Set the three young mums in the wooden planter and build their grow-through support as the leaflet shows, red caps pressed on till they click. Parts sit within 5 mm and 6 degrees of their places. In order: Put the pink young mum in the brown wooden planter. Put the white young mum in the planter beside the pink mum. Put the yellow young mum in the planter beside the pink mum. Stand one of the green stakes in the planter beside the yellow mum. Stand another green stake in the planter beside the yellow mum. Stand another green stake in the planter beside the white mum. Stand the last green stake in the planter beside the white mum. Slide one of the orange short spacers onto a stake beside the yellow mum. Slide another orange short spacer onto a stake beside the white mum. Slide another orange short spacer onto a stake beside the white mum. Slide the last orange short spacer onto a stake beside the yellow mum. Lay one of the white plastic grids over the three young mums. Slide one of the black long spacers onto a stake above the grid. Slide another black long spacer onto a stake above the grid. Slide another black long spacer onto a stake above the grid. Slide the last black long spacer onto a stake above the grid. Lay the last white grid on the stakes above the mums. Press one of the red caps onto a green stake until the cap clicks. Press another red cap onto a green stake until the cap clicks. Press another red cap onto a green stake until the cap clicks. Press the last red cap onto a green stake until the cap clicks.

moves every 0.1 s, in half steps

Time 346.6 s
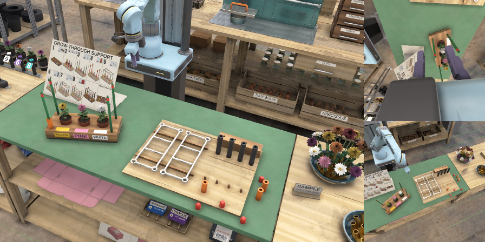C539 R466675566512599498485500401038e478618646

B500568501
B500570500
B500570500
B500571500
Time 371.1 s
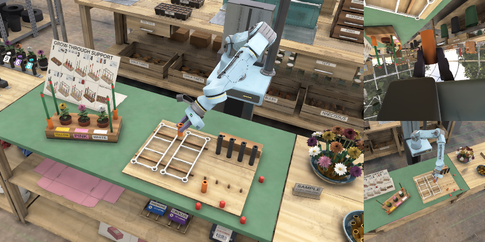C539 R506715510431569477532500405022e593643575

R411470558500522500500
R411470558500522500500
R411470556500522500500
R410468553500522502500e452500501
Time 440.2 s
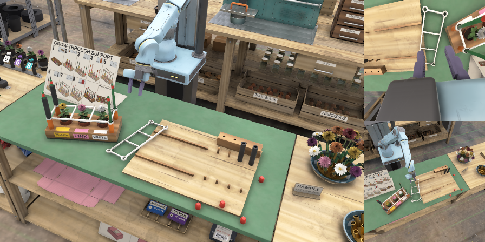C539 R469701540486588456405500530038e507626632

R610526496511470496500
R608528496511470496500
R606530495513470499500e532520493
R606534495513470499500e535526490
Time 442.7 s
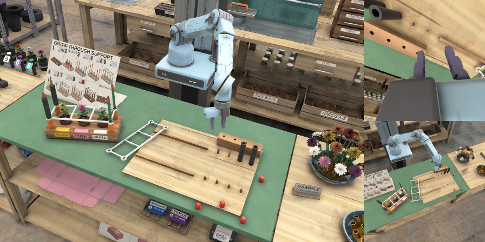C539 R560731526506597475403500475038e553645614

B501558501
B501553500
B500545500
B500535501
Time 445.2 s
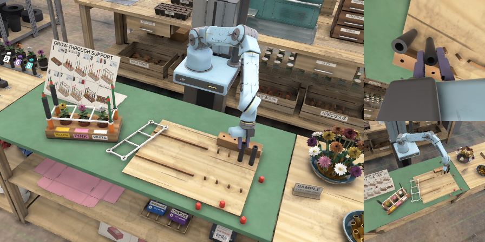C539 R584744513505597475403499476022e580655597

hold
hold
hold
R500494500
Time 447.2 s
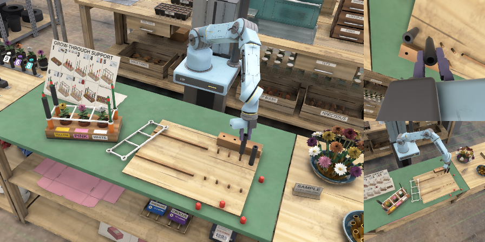C539 R583733512505597475403499476021e579649600

hold
hold
R489494504
R475488509
R453478516
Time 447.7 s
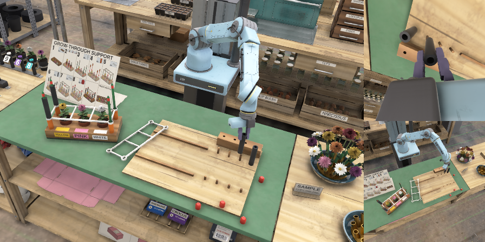C539 R581731513505597475403499476021e578647600

R433472522e470458514
R418464526e461450518
R411460531e452446520
R407458532e448448521
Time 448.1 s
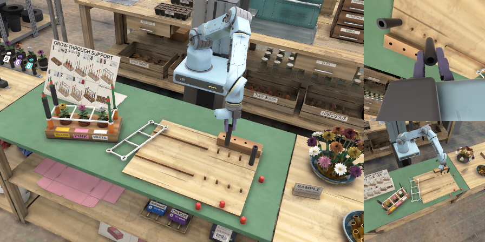C539 R564724519506597475403499476021e569636604

R405456532e446450522
R407456532500498500500e448454523
R406456534
R408456534
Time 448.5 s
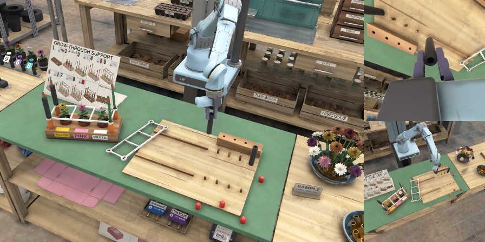C539 R544715526506596474403499475021e558626609

R408454532
R410454533
R410454535
R410454535
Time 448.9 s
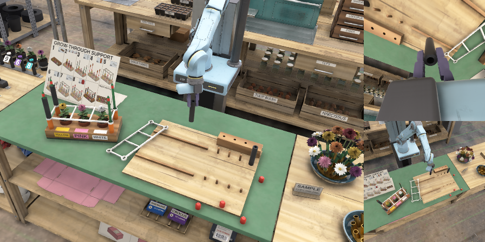C539 R523704534506597475403499475021e546618615

R410456535
R410456533500500498500e460482524
R408454534
R410456535
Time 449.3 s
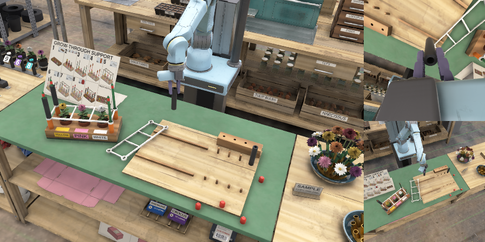C539 R504694542507597475403500475021e536614621

R408458534
R406458534
R406458536
R408462536
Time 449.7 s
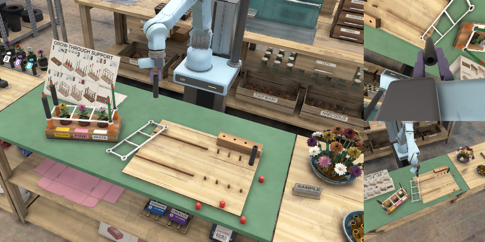C539 R483685549507597475403500475021e527612625

R406464536
R404470535e457508500
R404476535
R402482535
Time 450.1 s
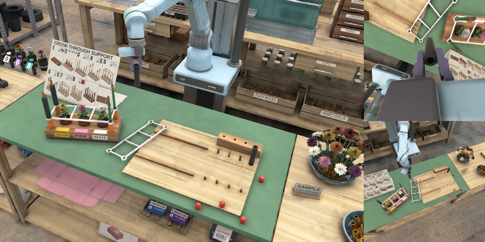C539 R462678558506597475403500475021e517613626

R400490535
R407500532
R418508528
R440508521
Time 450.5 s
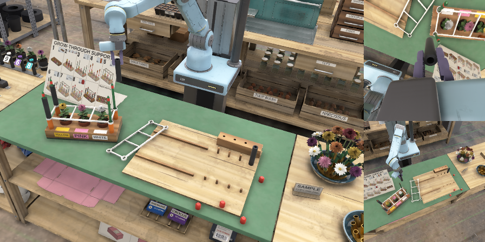C539 R442678565507597475403500475021e504618626

R460506511
R483502504
R495500503
hold
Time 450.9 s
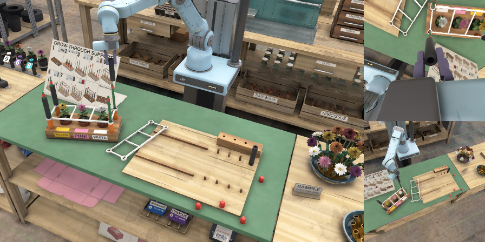C539 R437679567506597475403500475021e500619626

R500500500
hold
hold
R496510499
R494520499
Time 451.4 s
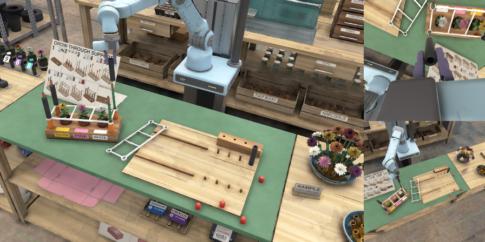C539 R437679567506597475403500475021e500620626

R494528499502502500500
R498530500
R500530498500500502500
R500532500
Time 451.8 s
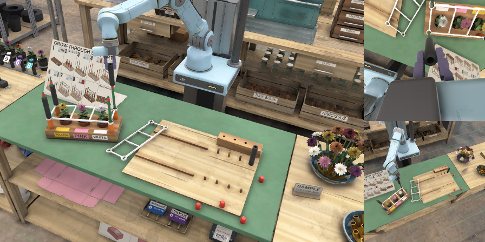C539 R436686566506597476403500475021e499621624

R502544500e503508488
R502556500e500512484
R504566499
R502572500
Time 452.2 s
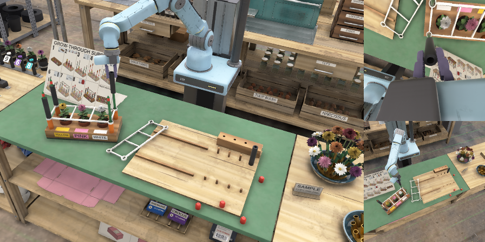C539 R437697566506597476403499475021e499623622

R502576500
R500576500
R500564500
R500552502
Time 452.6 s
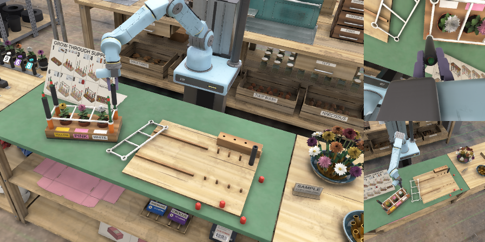C539 R437713566506597476403499475021e496628618

R500534502
R500520500500500500510
R500510498
hold
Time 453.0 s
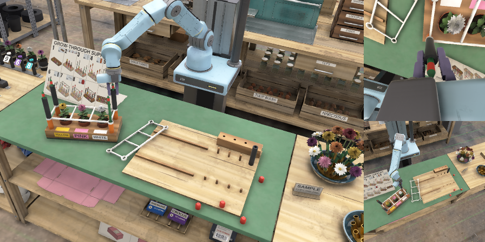C539 R437719566506597476403499475028e495630617

hold
hold
hold
R503488505
R506472510
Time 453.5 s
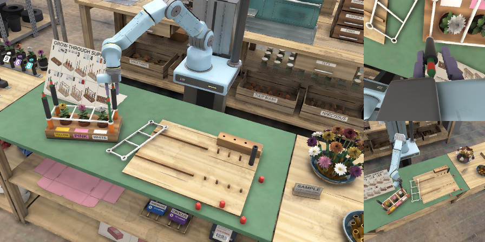C539 R437718567506597476403499475032e495629618

R505448513e517476514
R503430513500500500506e522470519
R514414509e529462525
R530406503500502500500e539458527
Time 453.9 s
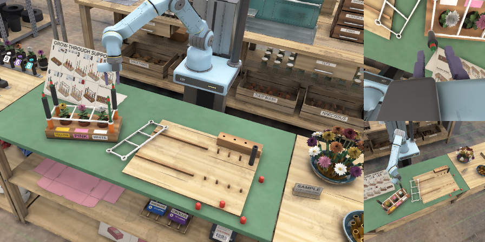C539 R439703569505597475403499475038e500622622

R553412492498504500500
R570424483498506498500
R581442476498508498500
R591456471496508499500
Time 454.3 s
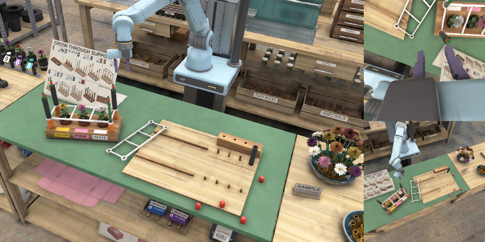C539 R453687566505596474402500480038e512613628

R597470471496508499500
R599480469494510499500
R600490467494510499500e560480514
R600496465494510499500
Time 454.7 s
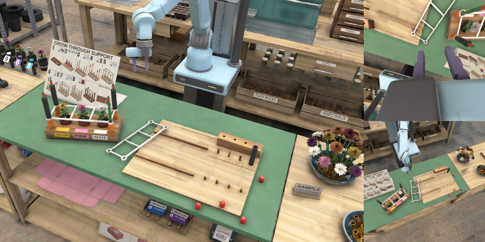C539 R474682559503595469401499487038e525608632

R602502466494510499500
R600508467494510499500
R600510467494510499500
R600512467496510499500
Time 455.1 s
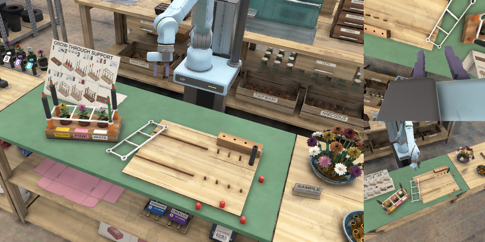C539 R496683552502594465400500495038e536605634

R600516467496508501500
R598520467496508501500e553506492
R598520467496510499500
R600522467498510500500
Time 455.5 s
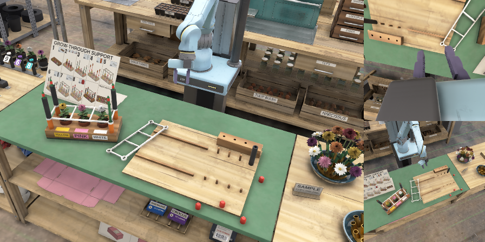C539 R518687544499592462400500502038e547606633

R600524467498508500500
R598526467498508500500
R596526467498510500500
R595528468498510500500
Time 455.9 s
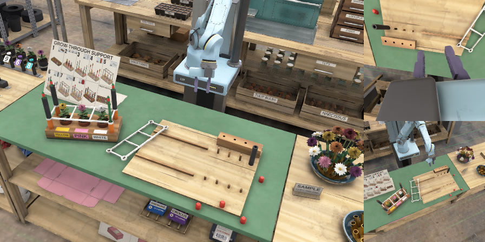C539 R539692537496592461400500509038e559610629

R596532467498508500500e571534477
R594532466500508500500
R596534467500508500500
R592536468500508500500
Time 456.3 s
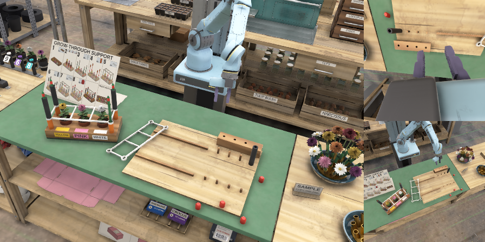C539 R560699530494592460401500515038e574619624

R592540468500508500500
R590544465498510502500
R586550464498510502500
R582556465498508500500
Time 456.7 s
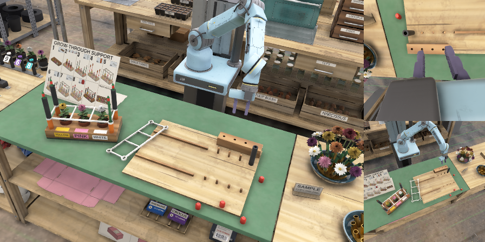C539 R580709522491591460402500522038e588632618

R572564463498508500500
R564570463498506500500
R553574467498504500500
R537572472
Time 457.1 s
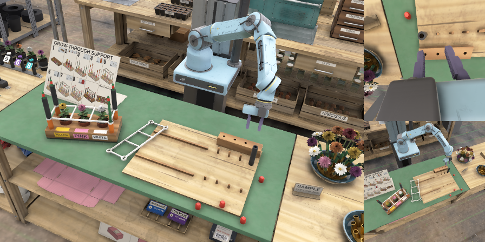C539 R594724514489591460404500527038e597648612

R521554478e515554479
R511534486
R505516495
R500506498
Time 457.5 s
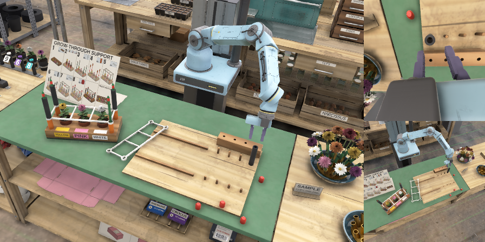C539 R597732511489591459404500527038e599656608

hold
hold
hold
R499506496
R498516491
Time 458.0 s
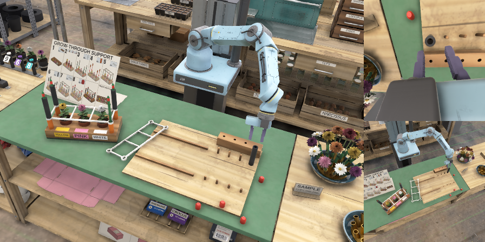C539 R597733510489591459404500527038e599657608

R497532485500502502500
R494542480
R494542480
R493534484
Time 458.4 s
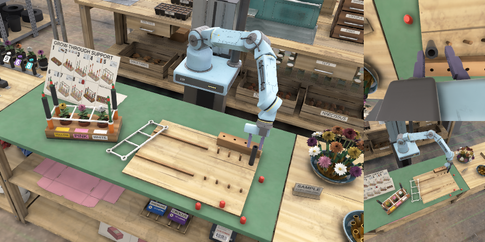C539 R596742507488590459404499527038e598664604

R494524490
R493516494
R497506497
hold
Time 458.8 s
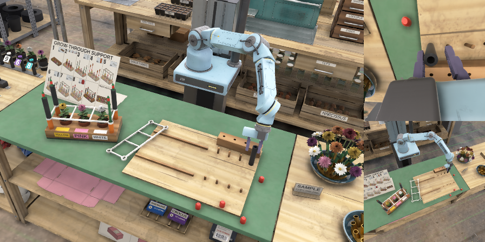C539 R595744505488590459404500527038e597667602

R500500500
R498500500502500500462
R500500500
hold
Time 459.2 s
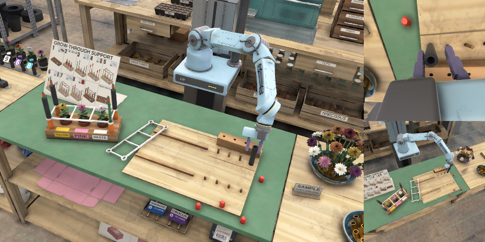C539 R595744505488591460404499527038e597667602

hold
hold
hold
hold
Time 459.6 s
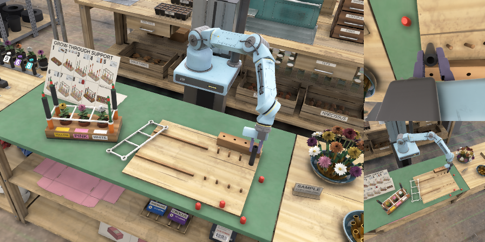C539 R595744505488591460404499527022e597667602

hold
hold
R500494500
R500486500
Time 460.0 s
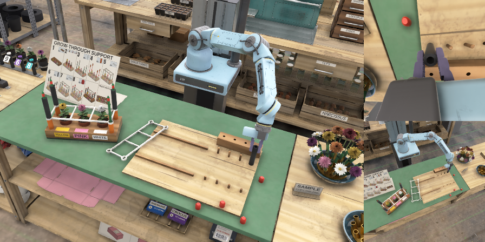C539 R595744505488591460404499527021e597667602

R500472500
R500462500
R498460500
R498462500
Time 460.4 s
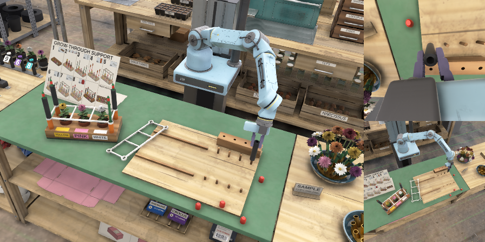C539 R595736505488591460404499527021e596663603

R500474500
R500484500
R500492500
hold
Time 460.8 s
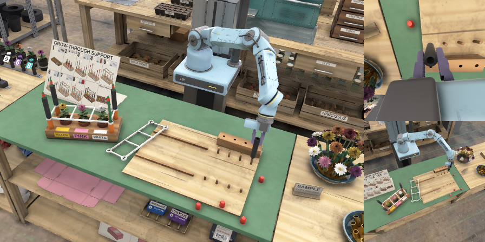C539 R595733505488591460404499528021e595661604

hold
hold
R489498502
R476494507
R453486510
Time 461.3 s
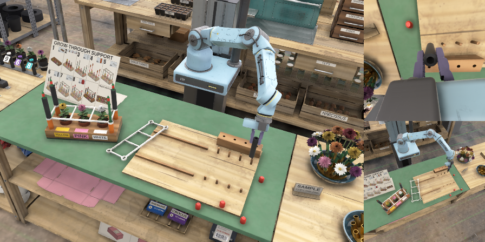C539 R592732506488591460404499527021e595659604

R431480513500498500500
R414474517
R405470519500498500500
R401468520500498500500e452444505
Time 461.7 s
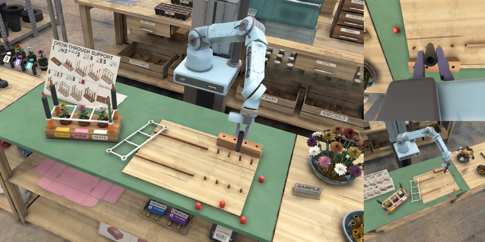C539 R575727509488591459404499526021e586647605

R401468520500498500500
R403466519500498500500
R403464519500498500500
R403462519500498500500
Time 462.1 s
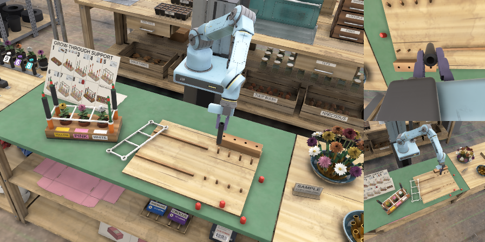C539 R554720514489591459403499525021e574636606

R405460519500498500500
R407460520500496500500
R405458519
R405456519500498500500
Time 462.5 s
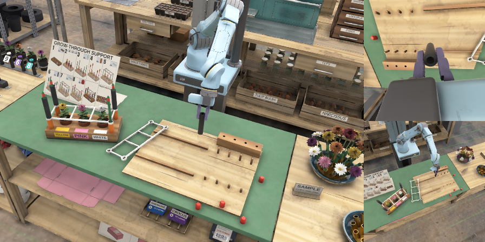C539 R533711518490591459403499523021e559627609

R409456520e445472516
R409456520500498500500e447476515
R407454520500496500500e444478514
R407454520e443480516
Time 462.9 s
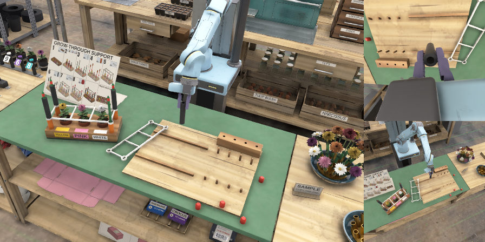C539 R512701523491591459402499521021e547621612

R407456520500498500500e445484514
R407456520500496500500e446488512
R407456520
R407458520500498498500
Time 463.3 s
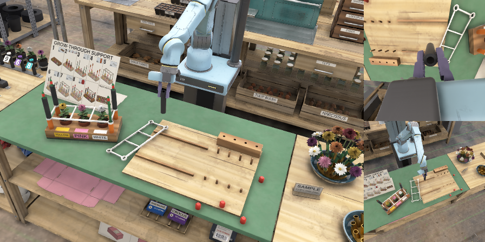C539 R492691527492591459402499519021e535618615

R407458520500498498500
R403462519500496500500
R403464519
R403468519500498500500
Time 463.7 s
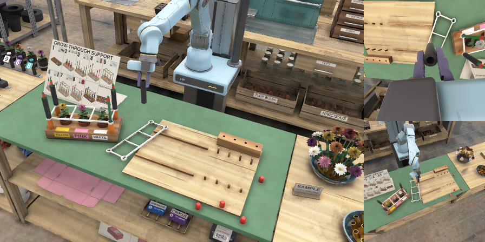C539 R471683532493591459401500516021e523618617

R401472520500496500500
R399480522
R399488522
R408498518
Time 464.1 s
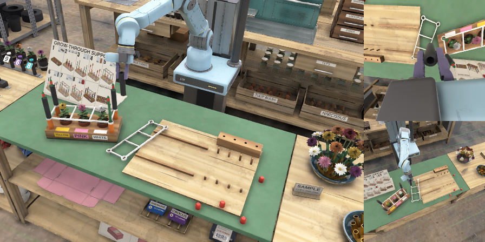C539 R450678537494591459401500515021e509623617

R418506516
R440508511
R464506506
R483502504
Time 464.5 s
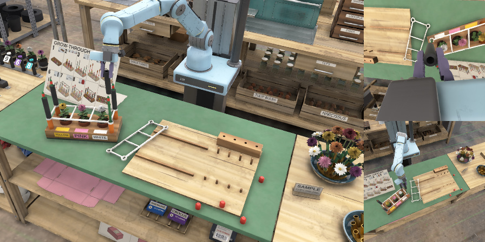C539 R436680539494591459401500515021e499628616

R494500501
hold
hold
hold
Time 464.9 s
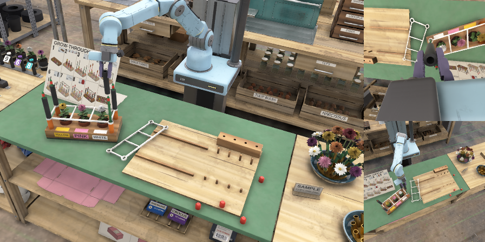C539 R435680539494591459401500515021e498629616

R502510502500498500500e507502495
R502520502500498502500e508500494
R502526500
R502528500
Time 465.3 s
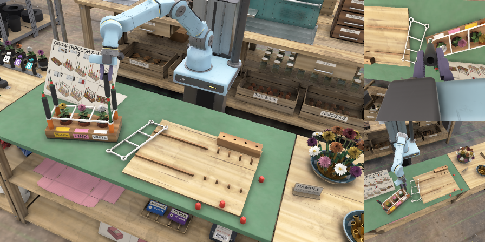C539 R435684540493591459401499514021e499629615

R500530500
R500534500
R500544502
R500556500
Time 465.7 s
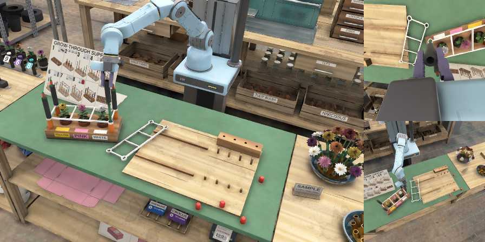C539 R435693540493591459401499514021e499630614

R500566500
R500572500
R500576500
R500574500
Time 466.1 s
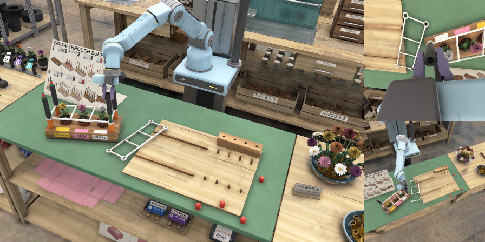C539 R435709540493591459401499514021e497634612

R500562502
R500548502
R500532500
R500520500502500500510
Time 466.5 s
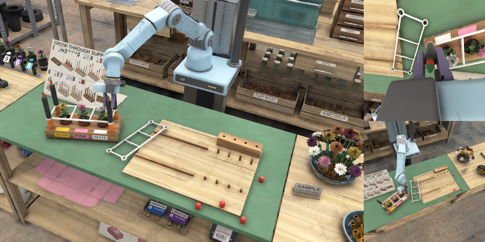C539 R435718540493591459401499514022e495637610

R500510500
R500502498
hold
hold
hold
